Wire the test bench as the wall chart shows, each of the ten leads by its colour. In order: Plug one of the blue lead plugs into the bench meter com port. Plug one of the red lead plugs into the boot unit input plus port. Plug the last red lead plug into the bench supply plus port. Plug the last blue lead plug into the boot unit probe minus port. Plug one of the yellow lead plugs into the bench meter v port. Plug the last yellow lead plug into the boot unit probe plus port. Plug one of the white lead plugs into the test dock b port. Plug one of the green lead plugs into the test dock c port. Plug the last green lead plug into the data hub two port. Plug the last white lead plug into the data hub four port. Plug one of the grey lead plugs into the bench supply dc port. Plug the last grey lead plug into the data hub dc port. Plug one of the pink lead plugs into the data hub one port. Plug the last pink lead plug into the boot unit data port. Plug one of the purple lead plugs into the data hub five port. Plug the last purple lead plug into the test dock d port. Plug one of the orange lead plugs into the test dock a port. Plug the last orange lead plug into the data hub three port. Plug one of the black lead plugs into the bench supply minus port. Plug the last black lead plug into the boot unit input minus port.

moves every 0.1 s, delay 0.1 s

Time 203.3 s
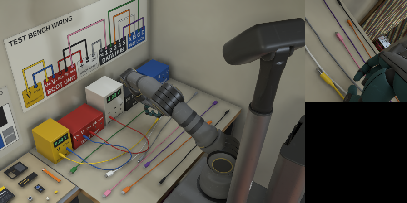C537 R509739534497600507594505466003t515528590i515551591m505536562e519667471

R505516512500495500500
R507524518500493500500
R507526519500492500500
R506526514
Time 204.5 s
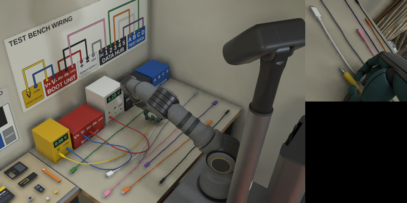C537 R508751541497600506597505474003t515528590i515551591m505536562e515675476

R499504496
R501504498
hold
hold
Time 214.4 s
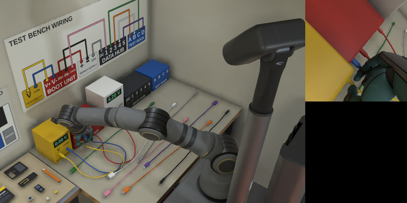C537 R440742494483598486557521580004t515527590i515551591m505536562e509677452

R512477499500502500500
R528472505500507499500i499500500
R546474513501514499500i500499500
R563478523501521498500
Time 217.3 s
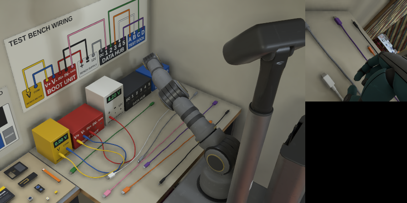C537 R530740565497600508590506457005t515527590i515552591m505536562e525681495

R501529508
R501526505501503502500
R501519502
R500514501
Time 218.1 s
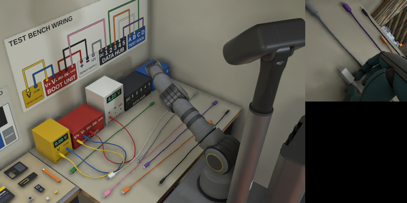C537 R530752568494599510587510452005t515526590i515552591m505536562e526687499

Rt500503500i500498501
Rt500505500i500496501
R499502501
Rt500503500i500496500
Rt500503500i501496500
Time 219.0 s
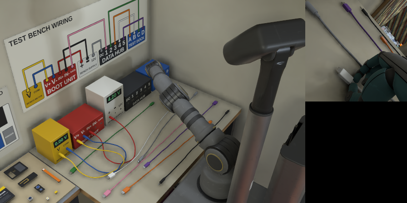C537 R530752568494599510587510452000t515531591i516546591m505536562e526687499

Rt504523483i505480484
Rt504522484m500500497
Rm500500497
Ri505481485
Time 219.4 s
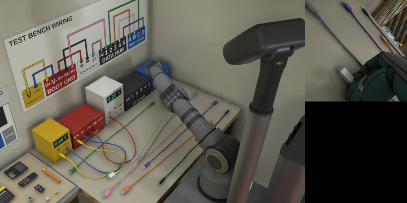C537 R530752568494599510587510452000t515533589i516545590m505536559e526687499

Rm500500497
hold
R500498500
R500493500i505480485m500500498
R501483501500497500500
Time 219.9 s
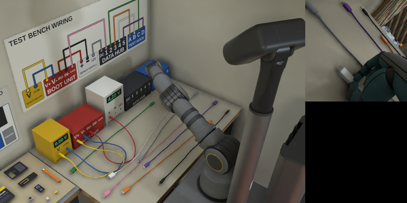C537 R530752568494599510587510452000t515534589i516545591m505536555e526687499

R502472503500493500500
R506462509500483500500t504522483i505479483m500501499
R509455515500472499500
R512452520500464499500
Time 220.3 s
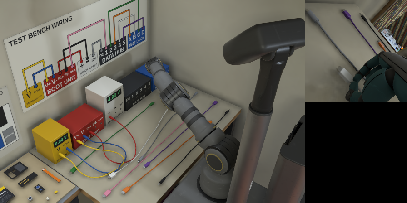C537 R530746569493599509590510457000t515534590i516545591m505537554e527684498

R514450523500459499500
R514451524500457498500
R514452524501457498500
R512459521501462498500
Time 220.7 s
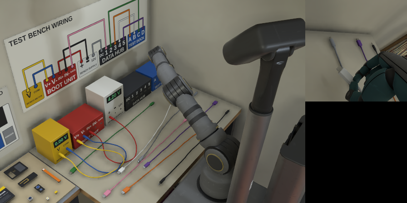C537 R534731575491599506599510495000t515533590i516545591m505537553e529675494

R510466517501468499500
R506478511501479499500
R504487506
hold
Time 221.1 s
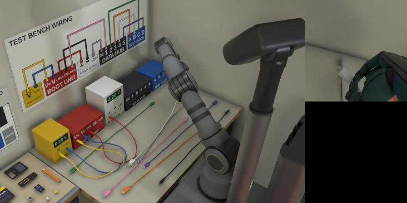C537 R537720581490599503594508533000t515534590i516545591m505537553e533667491

hold
R500500501
hold
hold
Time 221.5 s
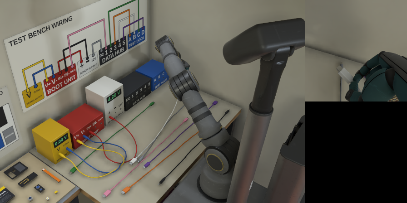C537 R538719581491600503593508535000t515533590i516545591m505537553e533667491

R500500500 B500499500
B500490500
B500475499
B500460499
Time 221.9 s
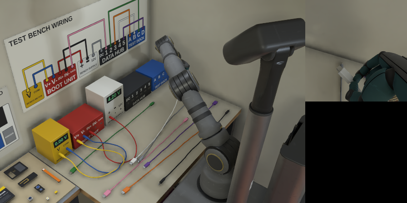C537 R538719582491600504593507535000t515533590i516545591m505537553e534667492

B500454499
B500457499
B500468499
hold
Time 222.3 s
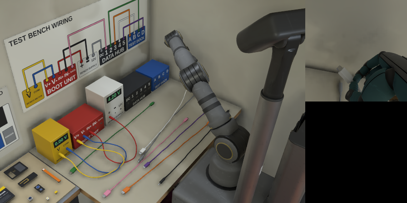C537 R550719597491599503593508535000t515533590i516545591m505537553e546667507

hold
hold
hold
hold
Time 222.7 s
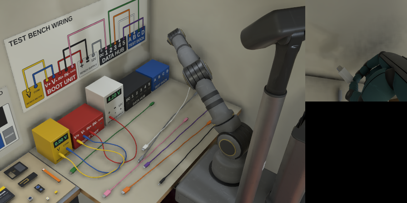C537 R551719598491600504593507535000t515533590i516545591m505537553e546667508

hold
hold
hold
R487517493500485500500
R473536487500470500500
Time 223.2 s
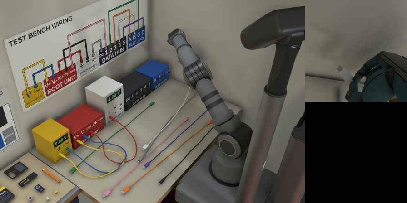C537 R551719599491600503593508535000t515533590i516545591m505537553e546667508

R458552483501457499500
R452556483501454499500
R461542488501465499500
R476525493501479500500
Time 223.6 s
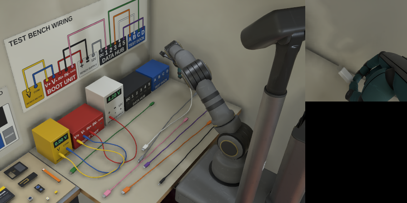C537 R542731595491600501576507565000t516534590i516545591m505537553e544663501

hold
hold
hold
hold
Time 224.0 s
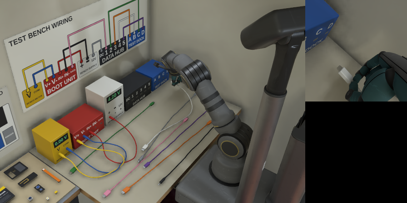C537 R536737593491600500563506578000t516534590i516545591m505537553e543662499

R493504506501497498500
R486508512502494496500
R476513519503491493500
R471515522504490492500
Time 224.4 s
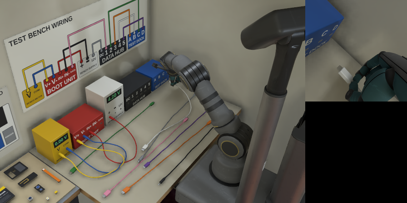C537 R533739594493600500560504580000t516534590i516545591m505537553e542664500

R472513520503492494500
R478509516
R485505511
R490502508501499500500
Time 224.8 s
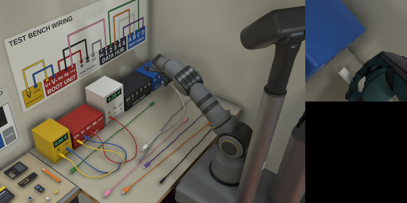C537 R526743600499600503554498584000t516534590i516545591m505537553e538671504

R493500506
R494499505
R496499504
R496499504
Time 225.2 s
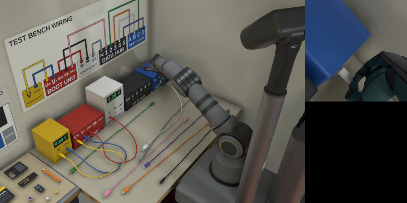C537 R523743602499600504553497584000t516533590i516545591m505537553e537674506

R495500503
R495500504
hold
hold
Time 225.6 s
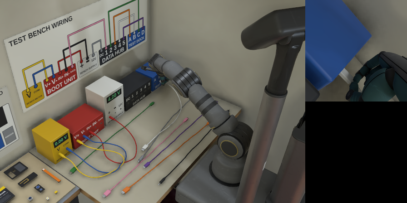C537 R523743603500600504554497584000t515534590i516545592m505537553e537675507

hold
hold
R495499502
R494499503
hold
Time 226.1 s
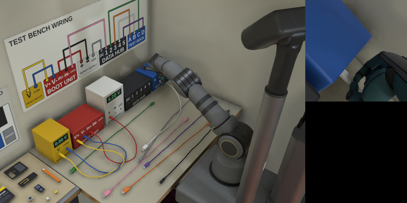C537 R523743603499600504554497584000t514534590i516545592m505537553e537676507

hold
hold
hold
R492500501500503500500
R490500501500507500500
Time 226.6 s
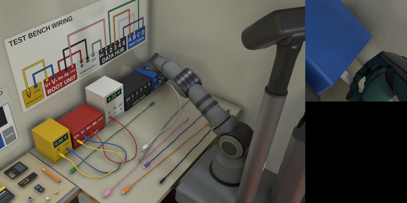C537 R523743603499600504554497584000t514534590i516545592m505537553e537676507

R489501502
R489501503
hold
hold
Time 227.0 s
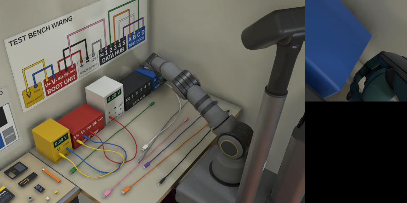C537 R522743603500600504559497580000t514534590i516545592m505537553e536679508

R495500501500498500500
R498500500500496500500
R500499499500494500500
R502500499500493500500
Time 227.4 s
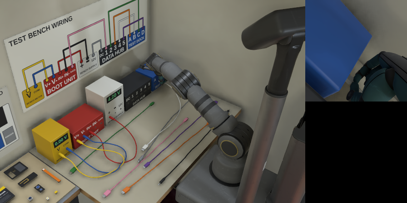C537 R522743603500600504557497582000t514534590i516545592m505537553e536677508

R502500498
hold
R501499499
hold
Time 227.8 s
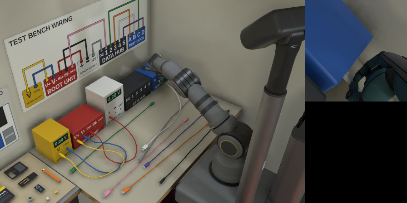C537 R522743603499600504554497584000t515534590i516545592m505537553e537676507

hold
Rt504522483
Rt502516488i503485488m500500502
Rt500503496i501497496m500500505
Rt499493500i499507500m500501506
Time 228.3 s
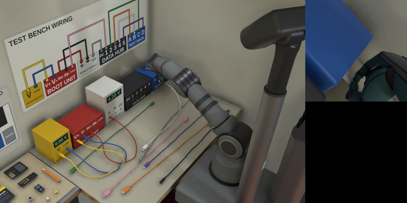C537 R522743603499600504553497584000t515534590i516545592m505537554e537676507

Rt499491500i498509500m500500505
Rt499491502i498509501
Rt500495501i499504500m500500502
Rt500499500m500500502
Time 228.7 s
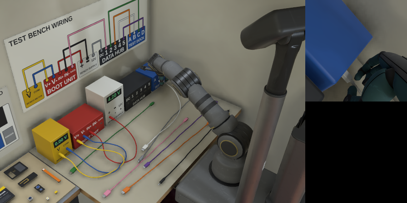C537 R522743603499600504553497584009t514525591i515554591m505537561e537675507

Ri500499500
R501498500t500501500
R502494499m500499501
R505485495
R508476489
R513471471501501501500
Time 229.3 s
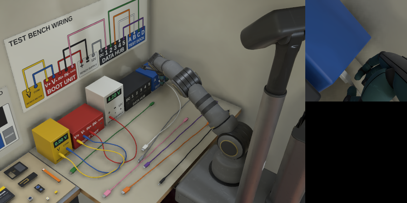C537 R523741602499600504554497584007t514526591i515554592m505536562e538673505

R516472451501502502500
R515479431501503504500
R510488419501504505500
R497500415501504506500
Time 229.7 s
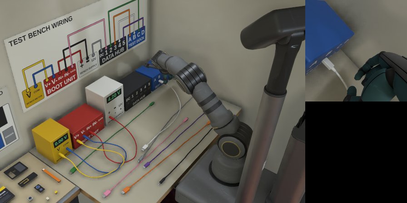C537 R527732588497600506555497583007t514526591i515554592m505536562e542659490

R483511419501505506500
R472520433501504505500
R467523450501504504500
R474518470
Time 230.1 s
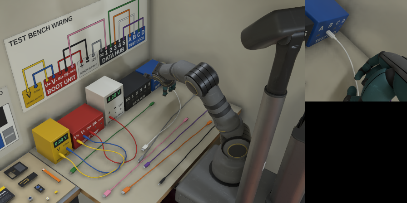C537 R522735565490599508559499581007t514526591i515554592m505536562e544653475

hold
R494504494
hold
hold
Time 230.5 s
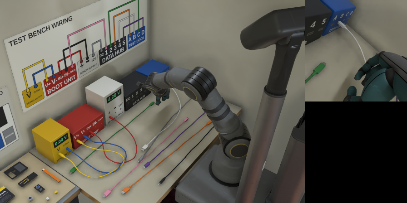C537 R517739559489599508560500580007t514526591i515554592m505536562e543654474

hold
R493504506500499501500
R486508512501497502500
R476514520502494503500
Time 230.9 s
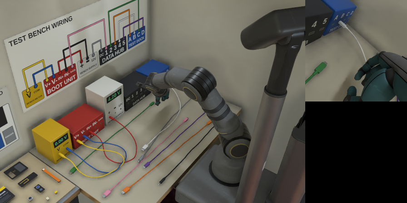C537 R516739560489599508560500580007t514526591i515554592m505536562e541655474

R469518526503492504500
R466520528503491504500
R468522527502492504500
R476523520502494503500
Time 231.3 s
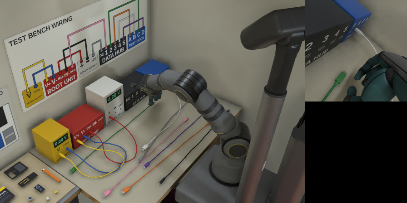C537 R506745568484598510553500585007t514526591i515554592m505536562e535661480

R485523513501496502500
R493519506501497502500
R499514502501496501500
R505508498500491501500
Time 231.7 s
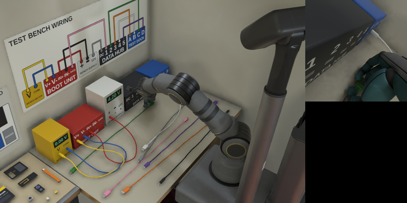C537 R502751571482598510550500587007t514526591i515554592m505536562e532665483

R510504494500485500500
R512501492500482500500
R512499491500481500500
R508491494
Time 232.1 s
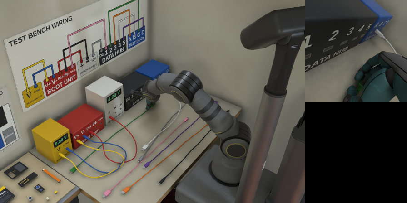C537 R505752569481598508537500593007t515526590i515554592m505536562e534663482

R504483497499495500500
R502475497499508500500
R502472495497521499500
R503473492496533498500
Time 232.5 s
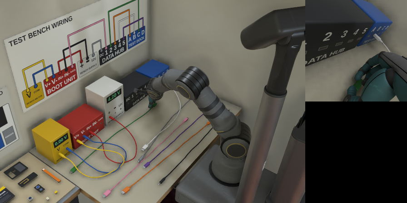C537 R506746567481598507536501593007t515526591i515554592m505536562e538658481

R503475491495540498500
R503479490495543498500
R503483490495545498500
R502487491494545499500
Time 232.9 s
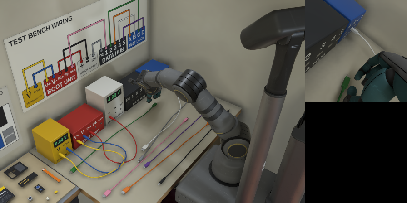C537 R507739565486599509571504570007t515526591i515554592m505536562e535661479

R501490492494546499500
R500494493494546500500
R499498493494545501500
R499502494494545502500
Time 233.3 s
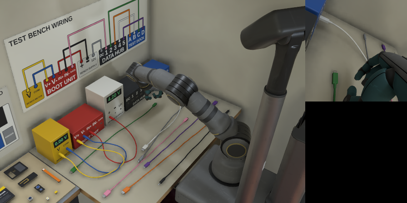C537 R508737562490599509596507528007t515526591i515554592m505536562e529669485

R498504495495544503500
R498506496495540503500
R498507497496533502500
R499505498497522502500
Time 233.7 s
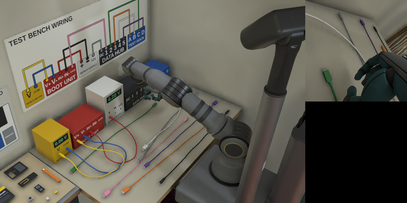C537 R507738561491599508598510485007t515526591i515554592m505536562e527677494

hold
R500501500
hold
hold
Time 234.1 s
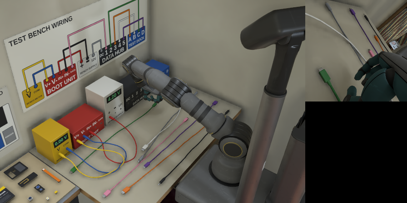C537 R507739561491599508596511475007t515526591i515554592m505536562e527678496

hold
R501506505500501500500t500500499i500498499
R501513509500502500500t500504498i501495498m500500498
R502522515500503500500t500501499i500498499m500501500
R502528518500503500500t500499501i500501501
R502528515t500498501m500500501
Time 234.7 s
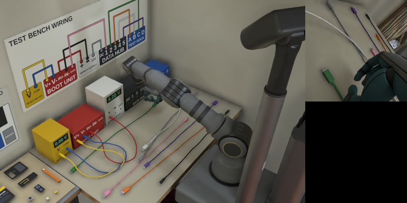C537 R507742563491599508596511473003t515528589i515551590m505536561e527681499

R501526510500502500500
R500520505
R500514503
R500509501
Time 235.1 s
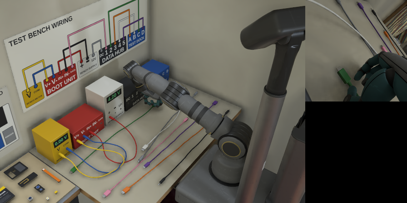C537 R507751566492599508595510471006t515526590i515553592m505536562e527688503

hold
hold
hold
Rt500503500i500498501
Rt500505500i500496501
